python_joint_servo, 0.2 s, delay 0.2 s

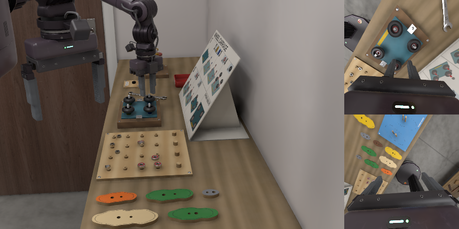R joints 157 54 -139 128 -78 32 -161, 373 -260 312, 0 -1 -100, -74 -68 1, 110. L joints 101 72 -120 98 -70 1 66, 434 414 90, 0 0 -100, 75 66 0, 32. Torso joints 829. Base. Camera 589 -913 571, -5 92 -39, 100 4 -2
right.servo_j([2.737, 0.949, -2.431, 2.237, -1.357, 0.566, -2.816])
right.gripper.move(0.110)
left.servo_j([1.761, 1.260, -2.096, 1.705, -1.220, 0.010, 1.152])
left.gripper.move(0.032)
torso.move(0.829)
base.move(0.000, 0.000, 0.000)

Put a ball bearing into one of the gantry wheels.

right.servo_j([2.742, 0.949, -2.429, 2.236, -1.361, 0.571, -2.817])
left.servo_j([1.710, 1.074, -2.029, 1.847, -1.228, -0.029, 1.472])
left.gripper.move(0.029)
torso.move(0.827)
